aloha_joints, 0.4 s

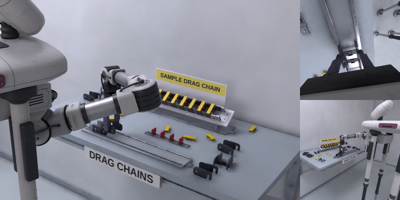R joints 44 107 -90 120 -75 82 153, 637 124 902, 0 0 -100, -98 -21 0, 53. Torso joints 582. Base. Camera -379 -1183 1674, 64 68 -37, 74 -67 4
[0.768, 1.870, -1.566, 2.095, -1.304, 1.425, 2.672, 0.48, 0.582, 0.000, 0.000, 0.000]

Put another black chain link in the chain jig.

[0.760, 1.848, -1.613, 2.106, -1.351, 1.392, 2.685, 0.38, 0.582, 0.000, 0.000, 0.000]
